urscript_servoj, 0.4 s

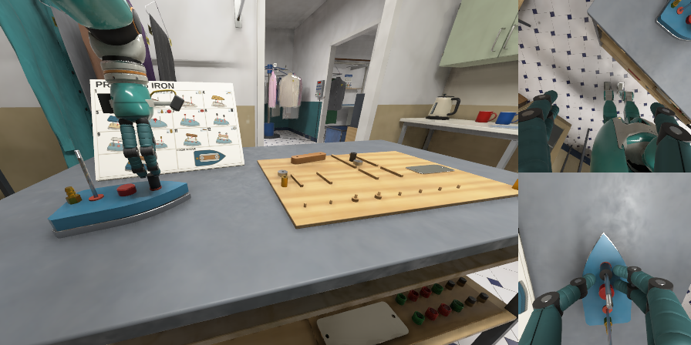R joints 123 -18 126 83 83 82 -9, 538 -191 88, -3 1 -100, -87 49 3, 24, tips 0 -21 145, 12 20 146, -12 20 146. L joints 102 64 -44 119 -62 112 -4, 338 155 308, 0 0 -100, 0 -100 0, 126, tips 0 75 145, 12 -74 147, -12 -74 147. Torso joints 466. Base. Head -52 23. Camera 165 -73 211, 57 -72 -39, -78 -62 0
servoj([2.1390, -0.3161, 2.2000, 1.4450, 1.4400, 1.4241, -0.1525]) # right
rq_move(206) # right
set_thumb([0.000, -0.021, 0.145]) # right
set_index([0.012, 0.020, 0.146]) # right
set_middle([-0.012, 0.020, 0.146]) # right
servoj([1.7752, 1.1109, -0.7735, 2.0812, -1.0870, 1.9478, -0.0622]) # left
rq_move(0) # left
set_thumb([0.000, 0.075, 0.145]) # left
set_index([0.012, -0.074, 0.147]) # left
set_middle([-0.012, -0.074, 0.147]) # left
set_torso([0.466])
set_base([0.000, 0.000, 0.0000])
set_head([-0.9009, 0.4007])

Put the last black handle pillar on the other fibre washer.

servoj([2.2543, -0.2610, 2.1590, 1.4960, 1.3457, 1.5275, -0.2518]) # right
rq_move(200) # right
set_thumb([0.000, -0.023, 0.145]) # right
set_index([0.012, 0.022, 0.146]) # right
set_middle([-0.012, 0.022, 0.146]) # right
servoj([1.7728, 1.1096, -0.7753, 2.0802, -1.0892, 1.9469, -0.0637]) # left
set_base([0.000, 0.000, 0.0001])
set_head([-0.8988, 0.4000])
